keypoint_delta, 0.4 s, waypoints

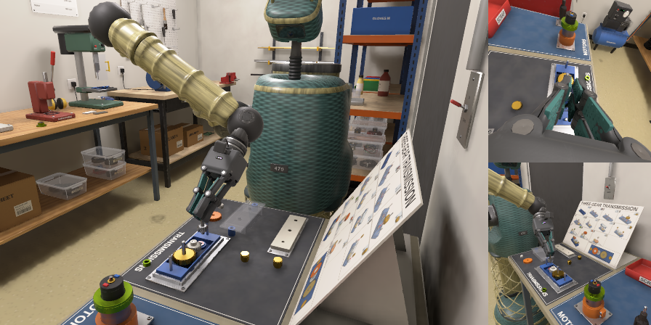R -91 328 641, -41 67 -61, -83 1 56, 7. Camera 429, 0 32 95, 100 -1 0

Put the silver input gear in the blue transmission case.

R495511499493499503504498495
